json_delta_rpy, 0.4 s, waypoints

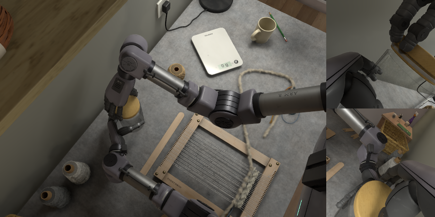R 595 -59 184, 0 0 -100, 12 99 0, 86, tips 15 -5 125, 25 95 125, 5 97 125, -15 90 122, -37 89 109. L 599 -65 83, -17 -95 -26, -98 17 -1, 93, tips 16 11 123, 25 -101 126, 5 -94 126, -15 -94 122, -38 -94 107. Base. Camera 328 185 1009, 17 -33 -93, -89 -45 0

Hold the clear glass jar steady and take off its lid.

{"right": {"position": {"x": -0.8, "y": -37.5, "z": 30.1}, "rotation": {"roll": 0.1, "pitch": -0.2, "yaw": -0.2}, "grip": 0.74, "thumb": {"thumb_x": 2.4, "thumb_y": 35.0, "thumb_z": 1.0}, "index": {"index_x": -1.5, "index_y": -20.2, "index_z": 0.8}, "middle": {"middle_x": 0.0, "middle_y": -11.0, "middle_z": -0.2}, "ring": {"ring_x": -0.1, "ring_y": -4.1, "ring_z": 0.1}, "little": {"little_x": -0.2, "little_y": 0.5, "little_z": -0.1}}, "left": {"position": {"x": -0.5, "y": 0.9, "z": -3.0}, "rotation": {"roll": -0.1, "pitch": 0.7, "yaw": 0.0}, "grip": 0.81, "thumb": {"thumb_x": -2.9, "thumb_y": -31.6, "thumb_z": 3.9}, "index": {"index_x": 0.1, "index_y": 13.5, "index_z": 2.8}, "middle": {"middle_x": 0.0, "middle_y": 9.9, "middle_z": -0.9}, "ring": {"ring_x": 0.1, "ring_y": 3.3, "ring_z": 0.2}, "little": {"little_x": -0.2, "little_y": 0.0, "little_z": 0.0}}}
